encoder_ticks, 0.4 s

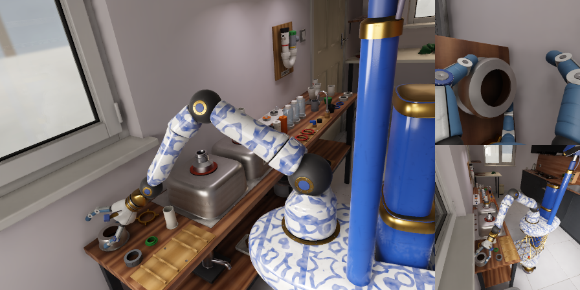R joints 9 52 20 97 -13 -17 50, 734 117 52, 74 28 -61, 59 -71 39, 111, tips 0 -58 149, 61 35 146, -53 34 147. Torso joints 468. Base. Camera -7 677 688, 39 -82 -42, -92 -36 -14
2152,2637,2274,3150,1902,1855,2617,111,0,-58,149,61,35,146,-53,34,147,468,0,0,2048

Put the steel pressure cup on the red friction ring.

2152,2635,2275,3150,1902,1857,2617,96,0,-50,149,61,35,146,-45,25,148,468,0,0,2048
